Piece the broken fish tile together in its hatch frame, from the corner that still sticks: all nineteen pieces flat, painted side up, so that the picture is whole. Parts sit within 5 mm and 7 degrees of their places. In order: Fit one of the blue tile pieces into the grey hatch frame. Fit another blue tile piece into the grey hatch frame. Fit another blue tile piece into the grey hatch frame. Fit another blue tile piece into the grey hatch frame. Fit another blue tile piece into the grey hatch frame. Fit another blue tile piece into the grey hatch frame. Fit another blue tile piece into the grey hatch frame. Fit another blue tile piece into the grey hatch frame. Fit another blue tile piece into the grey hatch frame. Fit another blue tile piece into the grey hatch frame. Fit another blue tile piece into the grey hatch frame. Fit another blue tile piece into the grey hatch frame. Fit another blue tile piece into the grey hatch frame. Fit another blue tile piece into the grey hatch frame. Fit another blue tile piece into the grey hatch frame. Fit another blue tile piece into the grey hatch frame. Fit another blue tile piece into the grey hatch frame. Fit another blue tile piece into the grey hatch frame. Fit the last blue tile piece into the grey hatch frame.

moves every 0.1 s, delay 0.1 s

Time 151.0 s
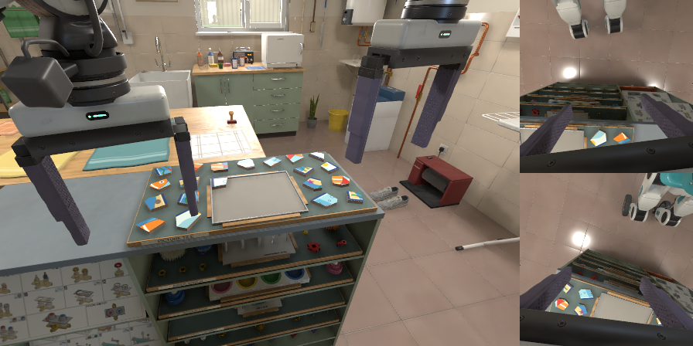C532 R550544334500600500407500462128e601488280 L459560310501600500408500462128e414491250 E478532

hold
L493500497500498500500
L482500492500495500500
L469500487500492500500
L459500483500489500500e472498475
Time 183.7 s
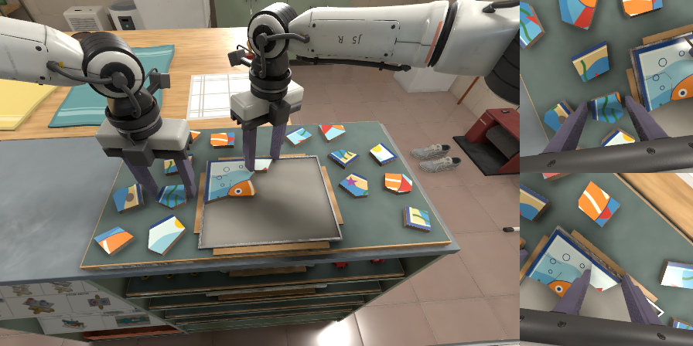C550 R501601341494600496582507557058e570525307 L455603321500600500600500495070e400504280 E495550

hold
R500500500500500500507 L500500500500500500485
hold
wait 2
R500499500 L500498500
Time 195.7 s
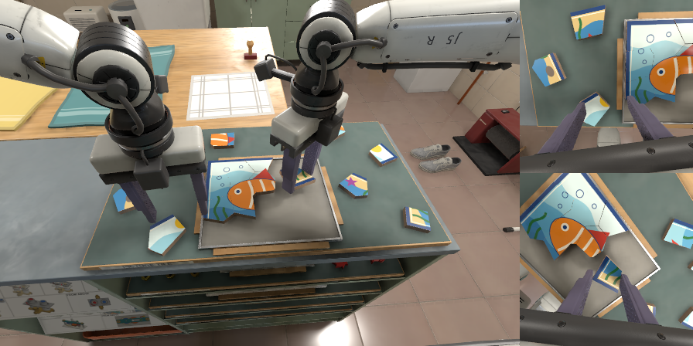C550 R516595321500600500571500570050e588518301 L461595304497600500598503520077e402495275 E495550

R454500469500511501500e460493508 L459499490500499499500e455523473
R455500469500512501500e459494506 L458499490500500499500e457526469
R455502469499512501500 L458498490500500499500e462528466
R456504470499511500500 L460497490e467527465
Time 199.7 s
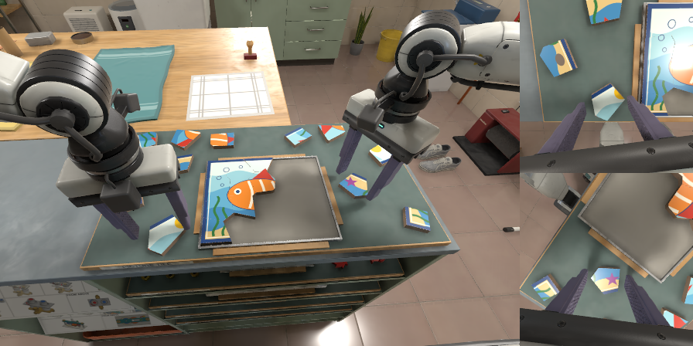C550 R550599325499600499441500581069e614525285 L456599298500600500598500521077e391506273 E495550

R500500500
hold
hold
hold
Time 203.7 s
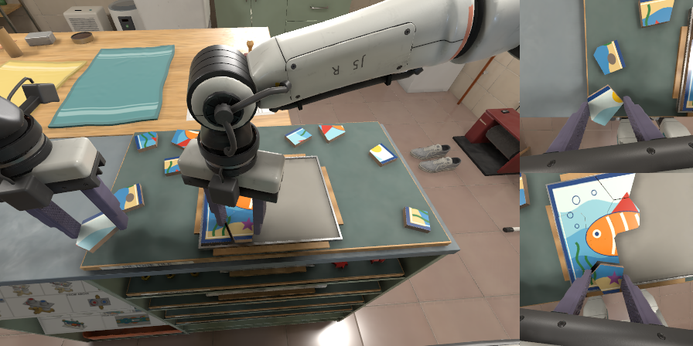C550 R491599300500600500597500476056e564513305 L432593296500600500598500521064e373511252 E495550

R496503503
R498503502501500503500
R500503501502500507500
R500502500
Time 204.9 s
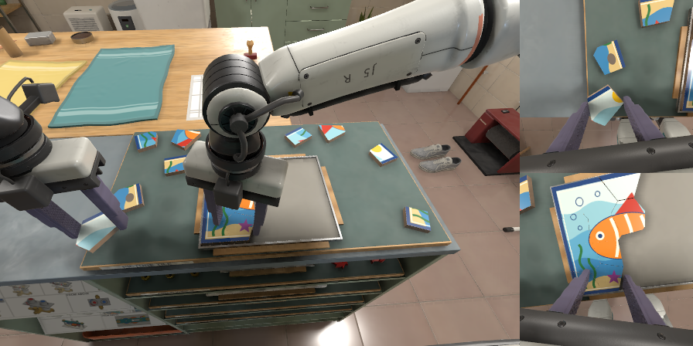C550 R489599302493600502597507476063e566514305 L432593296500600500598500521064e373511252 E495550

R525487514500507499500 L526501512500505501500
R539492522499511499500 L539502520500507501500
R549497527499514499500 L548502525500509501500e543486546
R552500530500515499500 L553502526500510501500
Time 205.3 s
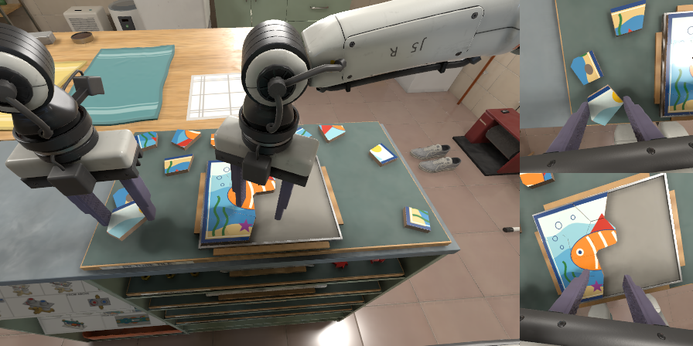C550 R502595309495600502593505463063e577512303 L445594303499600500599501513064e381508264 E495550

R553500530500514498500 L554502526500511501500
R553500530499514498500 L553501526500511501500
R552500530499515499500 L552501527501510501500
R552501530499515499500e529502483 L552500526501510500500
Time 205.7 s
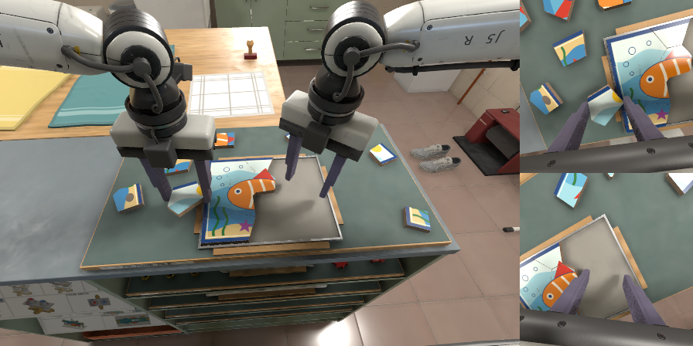C550 R526595322497600502583504444063e595514296 L469595314496600499600504496064e404505282 E495550

R553500530499515498500 L553500526501510500500
R552499530500515498500 L552499527501510501500
R552501530500514498500 L552500527501510501500
R553505530499514498500 L553502527501510500500
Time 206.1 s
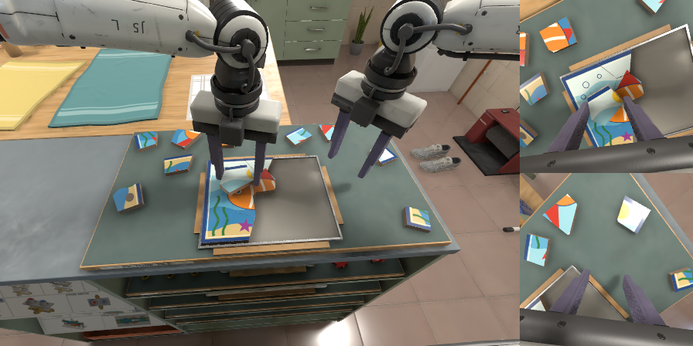C550 R549595335499600501568502426063e607516289 L492595326494600500598506481064e427509292 E495550

R551507529499514499500 L551504527501510500500
R542509524500512499500 L542504523501509500500
R531508517501509499500 L530504517502507500500
R516505509501505499500 L515502510
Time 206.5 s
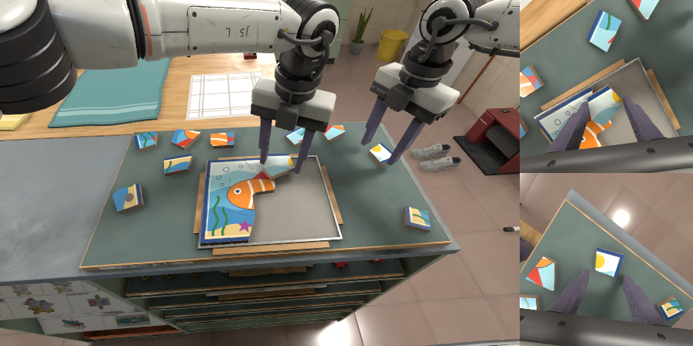C550 R569598346499600499552500415063e612520286 L512596335494600501595506468064e451517295 E495550

R505502503 L503500505501501500500
R500500501
L499500500
L500501500
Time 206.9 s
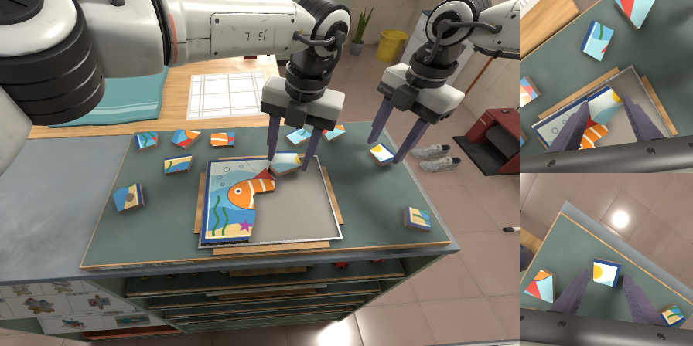C550 R572599348500600500550500413063e613521286 L515597337494600502594506466064e457519294 E495550

R499504500 L500507500
R498508500 L500513500
R498509500 L498511500
R499506500 L496504501
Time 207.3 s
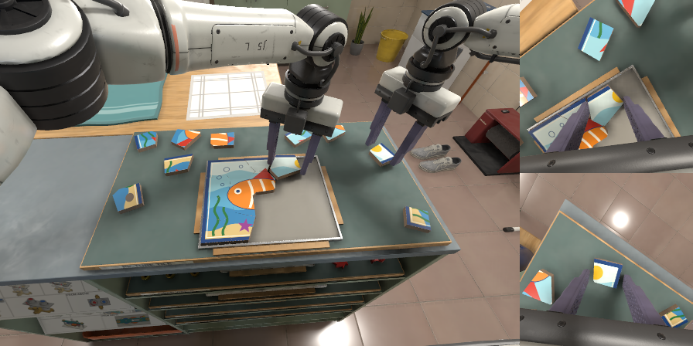C550 R571601348500600500550500413063e612521286 L515601337494600502594506466064e457521295 E495550

R500504500 L496500501
R500502500500500500486 L498500501500500500507
hold
R500500500
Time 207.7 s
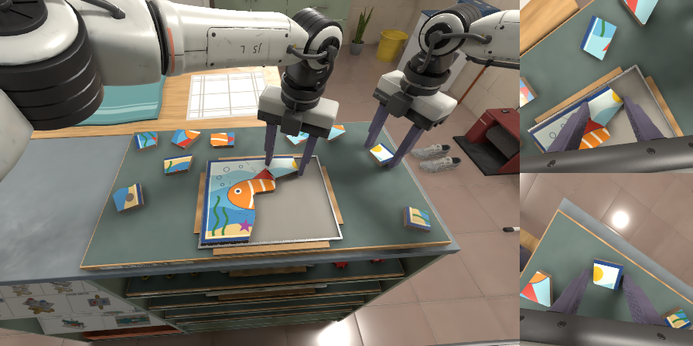C550 R571602348500600500550500413063e612522287 L513601338494600502594506466064e456521295 E495550

hold
hold
hold
R500498500 L500499500
R500490500 L500493500
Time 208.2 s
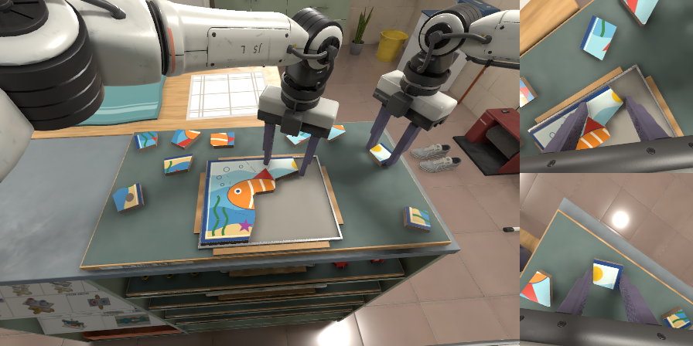C550 R571602348500600500550500414050e612522287 L513601337494600502594506466071e456521295 E495550

R498482500500499500500e499489498 L499487501500499500500
R489482497500491500500 L490485506500497499500
R477486495500482500500 L480487512500494498500
R464492493500472500500 L469493519499490498500
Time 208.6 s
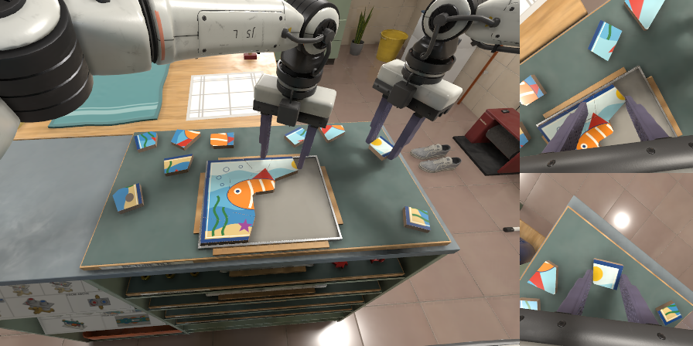C550 R568596347500600500558500419050e611519286 L510596339495600502595505469071e454519295 E495550

R455497490500465500500 L462498523499488498500
R452500489500462500500 L458500525500487498500e476498502
R451500489500462500500 L458500526500487498500
R451502489500462500500 L459503526500487498500
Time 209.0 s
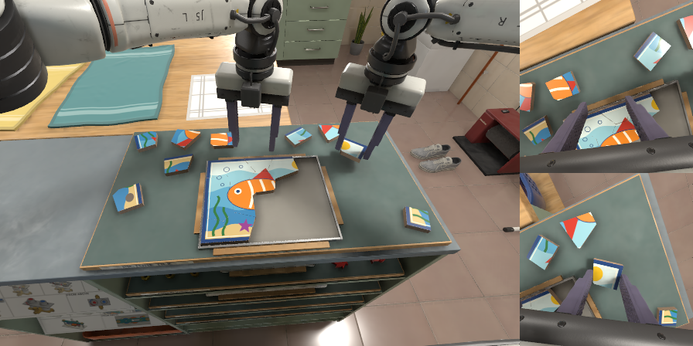C550 R548595343500600500591500459050e605518292 L494595349498600501599502487071e444518296 E495550

R453505490499463500500 L460508525500487498500
R461506492499469501500 L466510520500489499500
R471506493500478501500 L475508515500492500500
R485503496501488501500 L487505508500496501500
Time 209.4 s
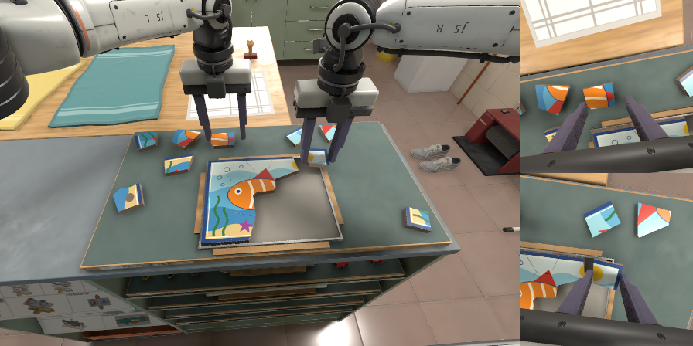C550 R530597339501600500600499509050e593519299 L478598359501600500600499505071e437522297 E495550

hold
hold
hold
hold
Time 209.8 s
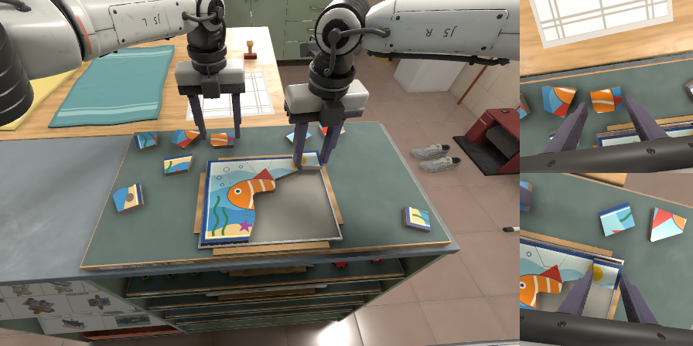C550 R527597338500600500599500515050e591519300 L476599361500600500600500507071e437523297 E495550

hold
R500504500 L501504500
R499508500 L501509500
R498507499 L501510500
R497503499 L500507500
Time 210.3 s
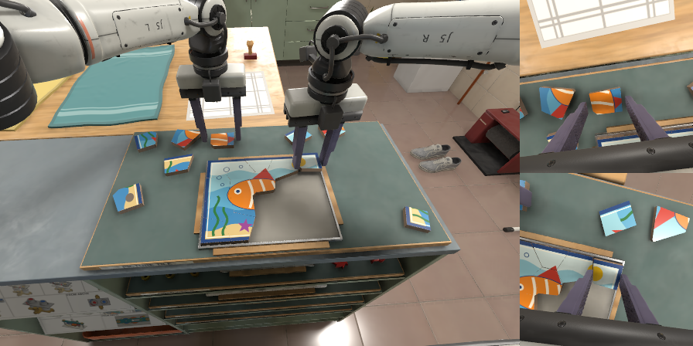C550 R527600338500600500599500515050e591520300 L476601360500600500600500507071e437524297 E495550

R498502499499500504500e505501498 L500504500
R500503500499500507500e512503495
R501503501499500506500
R500502501499500502507 L500500499500500500485
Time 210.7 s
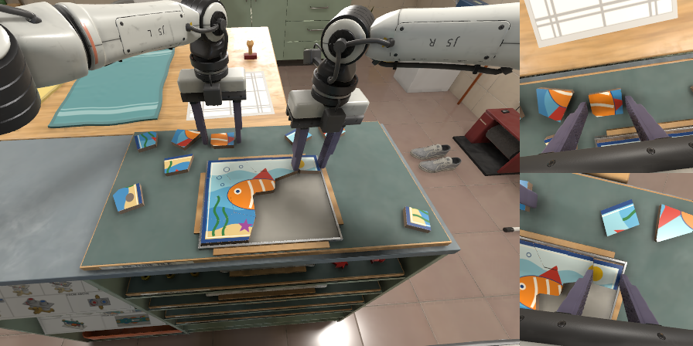C550 R527601338494600499599506515050e593521299 L476603361500600500600500507071e437525297 E495550

R499500501500500500500
hold
hold
hold
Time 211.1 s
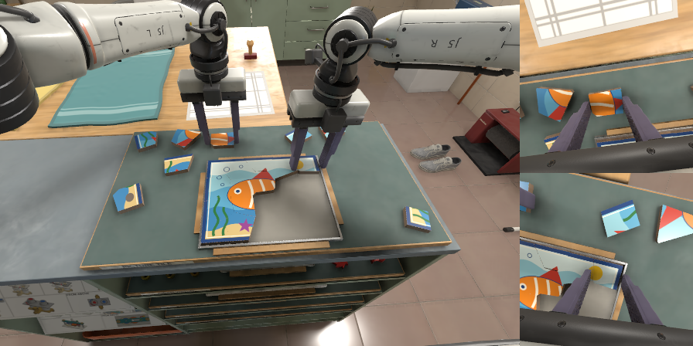C550 R526601338493600499599507515057e594521299 L476603360500600500600500507058e437525297 E495550

hold
R500499500 L500498500
R500494500 L500490500
R501488502500500500515 L501482500
R508486510 L500481500
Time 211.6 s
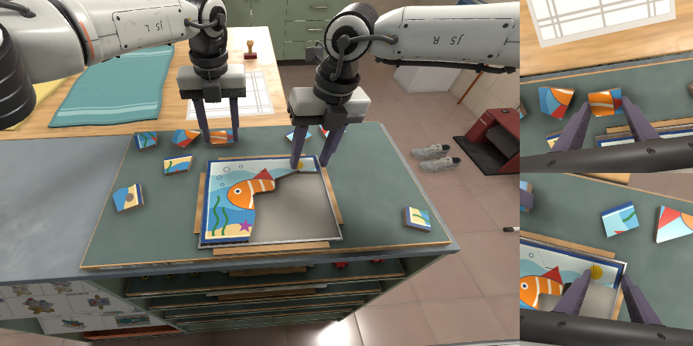C550 R526599338493600499599507515057e594521299 L476600360500600500600500507058e437524297 E495550

R515487521500499499500 L501485498500502501500
R523492532500499498500 L507492488500511502500
R528497539500499498500 L514498475500523502500
R531500542501499498500 L521500462500535502500
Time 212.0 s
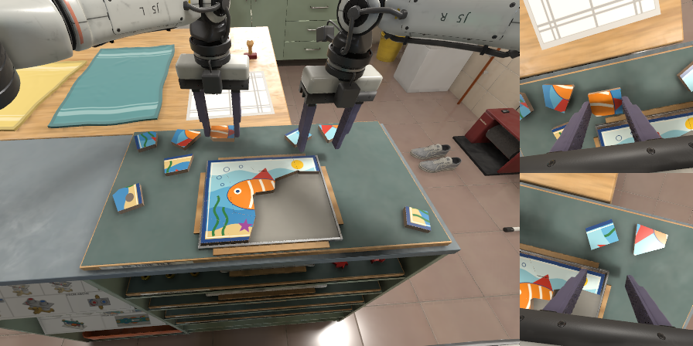C550 R534595349495600499599506516072e593520299 L479595357498600500600502495058e436520296 E495550

R531500541501499497500 L526500452500543502500
R526501535501499497500 L529499448500547502500
R519501526 L529500447500548502500
R510504514501500498500 L529502446500548501500
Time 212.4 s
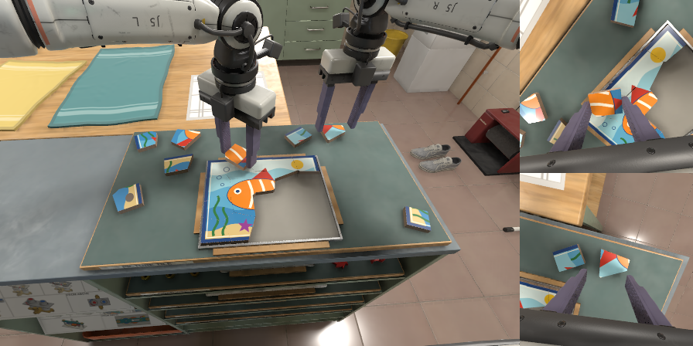C550 R546595365497600499598503518072e588523302 L490595336496600504576506435058e430514295 E495550

R503508505501500497500 L528504448500546501500e501493498
R500509501 L523505457500539500500e505495499
R500508500 L517505468499529500500
R500506500501500500500 L510503483499515500500
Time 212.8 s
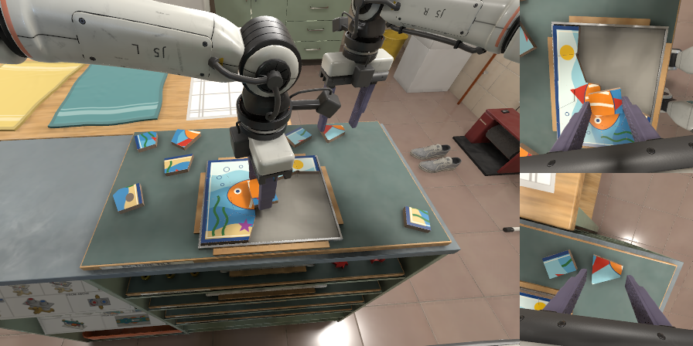C550 R548598368500600499598500518072e585524303 L501596316498600507522508403058e431511294 E495550

L504501494499505500500
hold
hold
R500504500 L500501500
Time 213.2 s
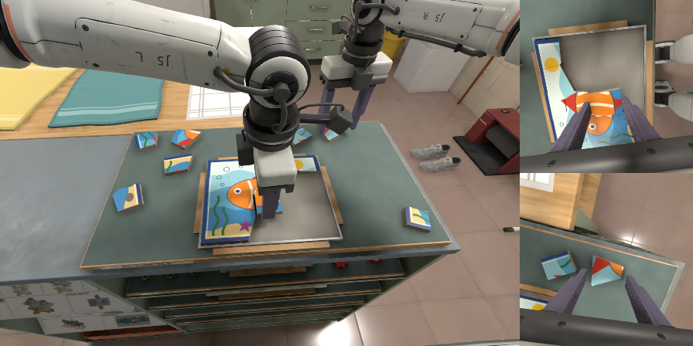C550 R548599368500600500598500518072e586525303 L502597313499600507513507401058e432511294 E495550

R500508501 L500504499500499499500
R500509501 L500509499
R500507500 L500511500
L499508501
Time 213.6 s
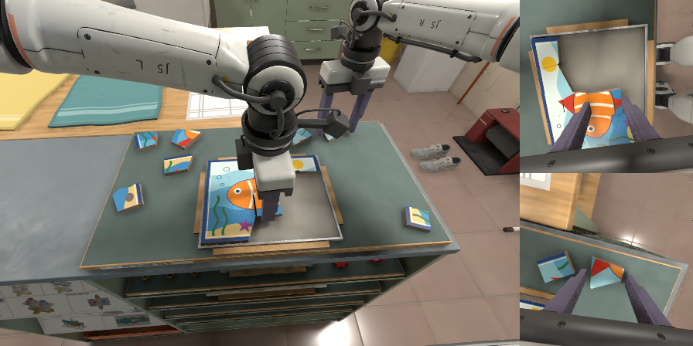C550 R548602368500600500598500518072e585526303 L502599312499600507514507401058e431512294 E495550

R500502500 L497503503
L497501502
R500500500500500500484 L498501501500500500507
L500500500
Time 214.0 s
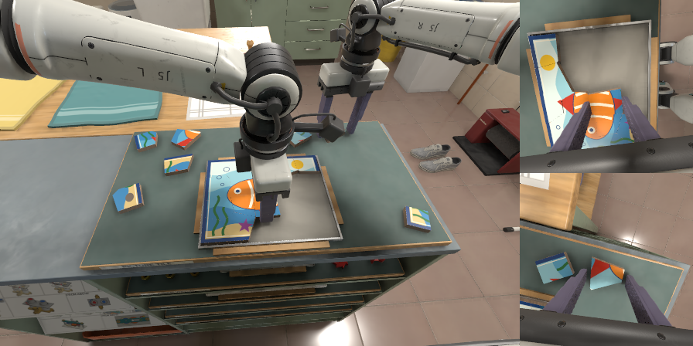C550 R548602368500600500598500518072e586527303 L502601313499600507514507401058e431514294 E495550

R500500500 L500500500
hold
hold
hold
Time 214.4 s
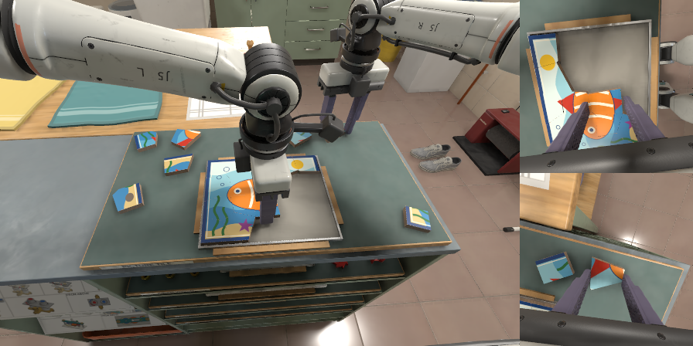C550 R548602368500600500598500518058e586527303 L501601313499600507514507401065e431514295 E495550

R500498500 L500499500
R500490500 L500494500
R500482500 L499488501500500500507
R500481500 L491485508500502500500
R500485500500500499500 L482486518499505500500
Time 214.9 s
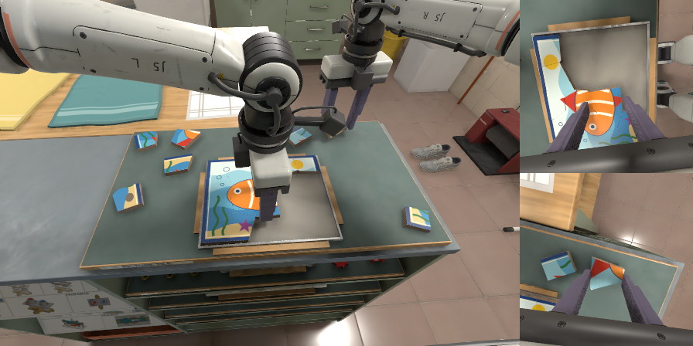C550 R548597368500600500598500518058e586525303 L501598314499600507513507401065e430512294 E495550

R499492500 L472492528499508500500
R499498499500498499500 L464498535499509500500
R496500494500489499500 L461500538499510501500
R492500489500477499500 L461500538499510501500
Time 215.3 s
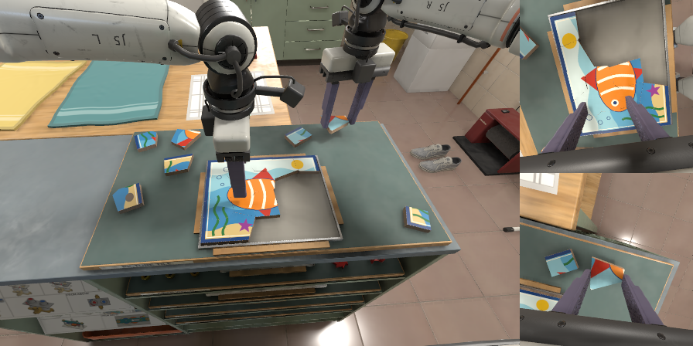C550 R548595367501600500598499521058e585523303 L488595327500600505502505400072e421514293 E495550

R487500484500465499500e507495496 L462500537499510500500
R484500479500456499500e509494495 L462499537500510500500
R482500477500452500500 L462500537500511501500
R482499477500452500500 L462500538500511501500
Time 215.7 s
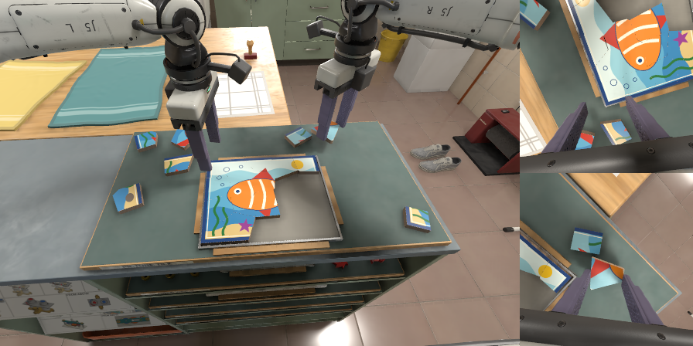C550 R541595360502600502571497570058e588521301 L471595343501600504486504401072e414518292 E495550

R482500477500452500500 L462500538500510501500
R482500477501452500500 L463500536500510501500
R482500477501452500500 L469500530500509501500
R482500477500452500500e504500498 L478500523500506501500
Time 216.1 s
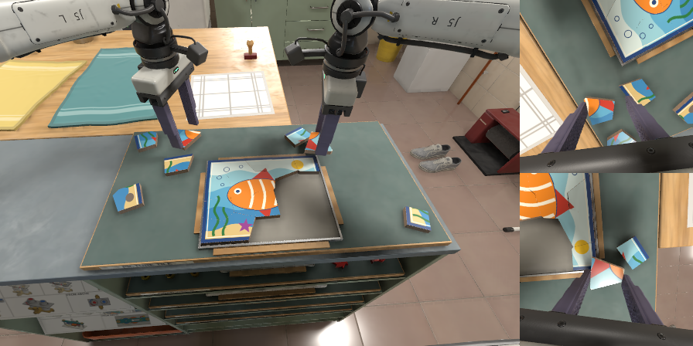C550 R534595349500600505506495600058e592522300 L454595359501600502471502404072e415522293 E495550

R483500477500452500500e502499499 L488499513500503501500
R483499477500452500500e502500499
R482499477500452501500e501503500 L500500501500500501500
R482501477500452501500e499503501 L501501500499500501500
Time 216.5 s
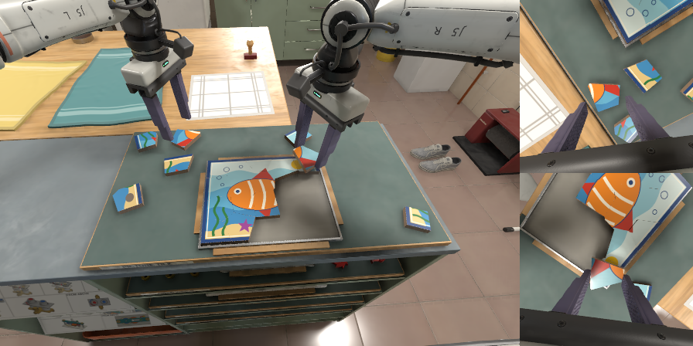C550 R526595339497600505437494578058e593522299 L450595364501600501467501406072e418524294 E495550

R482503477500452501500 L501504500
R483504478500454501500 L500507500
R486505481499461500500 L499509500500500500500
R489504486499471500500 L500509500
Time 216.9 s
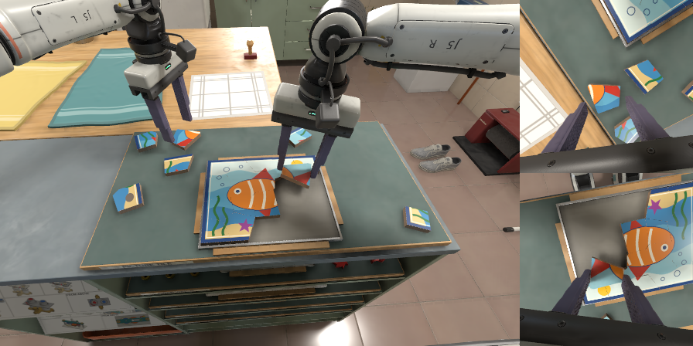C550 R518596330493600501402493518058e593524300 L450597364500600500467500406072e420525295 E495550

R494503493500484500500
R498501497500495500500
R500500499 L500500500
hold
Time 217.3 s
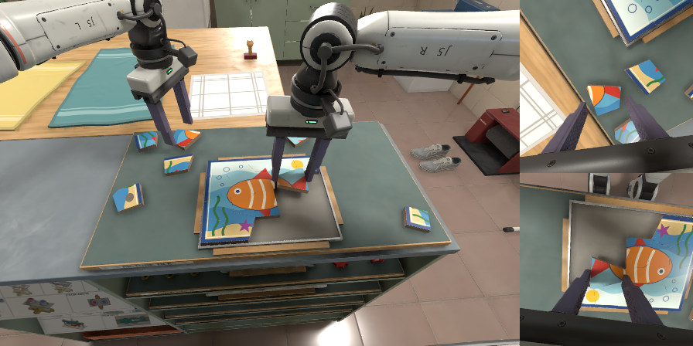C550 R516597327493600500400493498058e591525301 L450599364500600500467500406072e420526295 E495550

R500501501
R500507501 L501504500
R500513501 L501509500
R498510503 L501509500
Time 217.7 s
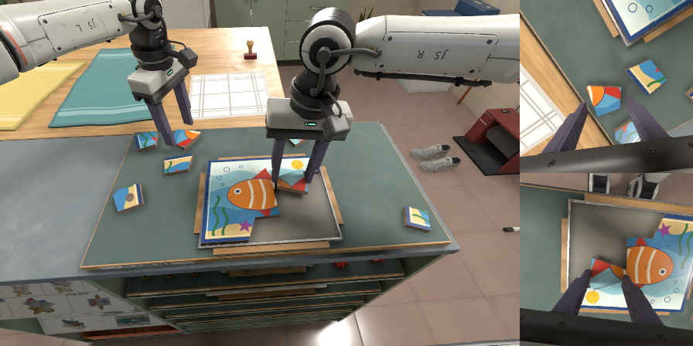C550 R516599327493600500400493498058e591526301 L450600364500600500467500406072e420527295 E495550

R497504505 L500507500
R498500504 L500504499
R499500501500500500507 L500502499500500500484
R500500500
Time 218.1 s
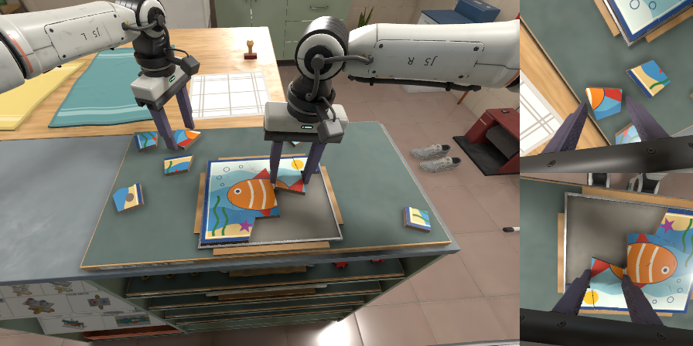C550 R515601329493600499400493498058e590527302 L450603363500600500467500406072e420528295 E495550

hold
hold
hold
hold
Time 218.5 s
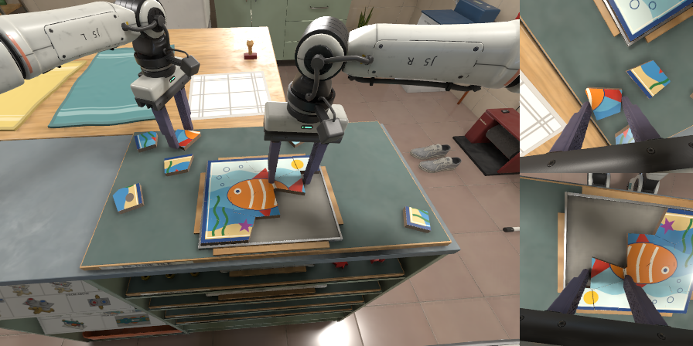C550 R515601329493600500400493498065e589527302 L450603363500600500467500406058e420528295 E495550

R500499500 L500499500
R500494500 L500490500
R501488501500501500491 L500482500
R510486508500505499500 L500481500
R520487517500511499500 L502485499501499500500
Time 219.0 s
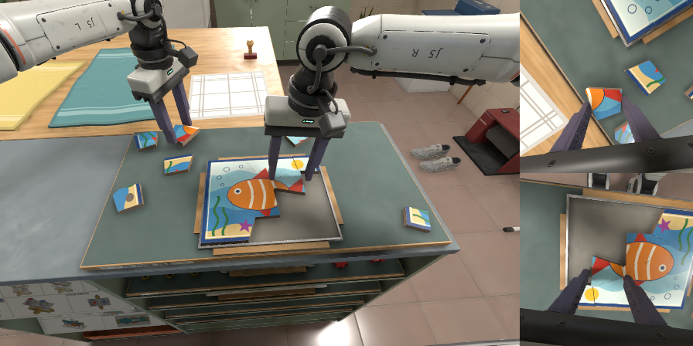C550 R516598329493600500400493500065e590526302 L450598363500600500467500406058e420526295 E495550

R531492527500518499500e513493493 L512491491501491500500
R538497532500523499500 L523497482501480499500
R541500535500524499500 L536500472501470499500e494487496
R542500536500524498500 L545500466501463500500
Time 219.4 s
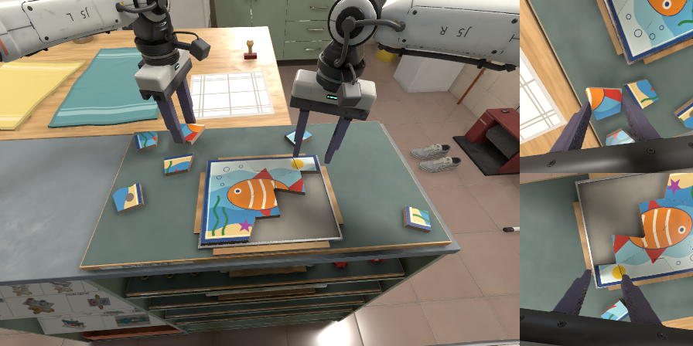C550 R530594341495600501404495528056e595524299 L457595358500600502487502401058e417523294 E495550

R542500535500524498500 L549499462501459500500
R541500535500525499500 L549500462501458500500
R541498535500525499500 L549500462501458500500
R540497534500523498500 L550500462501459500500
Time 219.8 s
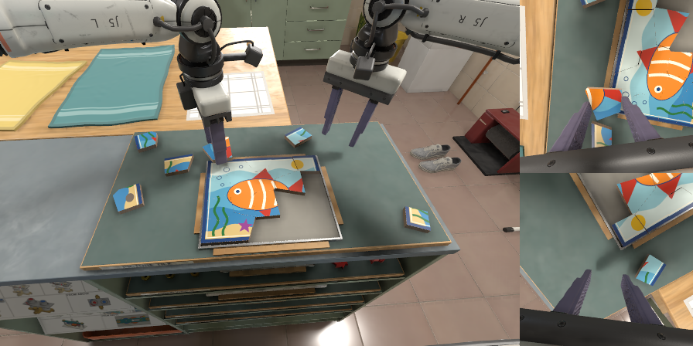C550 R548595357497600501421497562056e598525298 L479595342498600504546504411058e420517293 E495550

R533497529499519498500 L549500462501459500500e532485501
R524498522500514499500 L548500462500458500500
R513499511500508499500 L548502462500458500500
R504499504 L548504463501460500500
